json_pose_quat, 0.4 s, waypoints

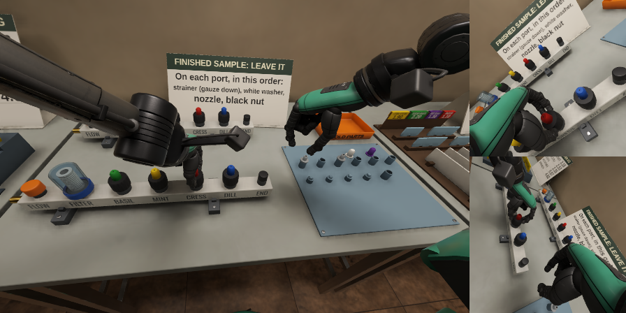R 371 -260 175, 0 0 -100, 82 57 0, 13, tips 15 27 124, 15 66 125, 6 44 74, -10 40 66, -22 39 60. L 427 -42 89, -1 -2 -100, -96 27 1, 29, tips 14 -25 124, 23 -70 125, 5 -69 125, -10 -43 56, -22 -42 51. Base. Head -19 36. Camera 150 -28 407, 67 -26 -69, -32 -95 5
{"right": {"position": [0.371, -0.260, 0.175], "rotation": [0.001, -0.463, -0.886, 0.000], "gripper": 0.013, "thumb": [0.015, 0.027, 0.124], "index": [0.015, 0.066, 0.125], "middle": [0.006, 0.044, 0.074], "ring": [-0.010, 0.040, 0.066], "little": [-0.022, 0.039, 0.060]}, "left": {"position": [0.427, -0.042, 0.089], "rotation": [0.010, 0.604, -0.797, 0.003], "gripper": 0.029, "thumb": [0.014, -0.025, 0.124], "index": [0.023, -0.070, 0.125], "middle": [0.005, -0.069, 0.125], "ring": [-0.010, -0.043, 0.056], "little": [-0.022, -0.042, 0.051]}, "base": [0.000, 0.000, 0.000], "head": [-0.330, 0.620]}

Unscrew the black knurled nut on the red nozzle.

{"right": {"little": [-0.021, 0.039, 0.060]}, "left": {"position": [0.426, -0.044, 0.091], "rotation": [0.009, 0.874, -0.486, 0.002], "gripper": 0.014, "thumb": [0.020, -0.059, 0.111], "index": [0.022, -0.051, 0.119], "middle": [0.005, -0.054, 0.119], "ring": [-0.010, -0.044, 0.056]}}
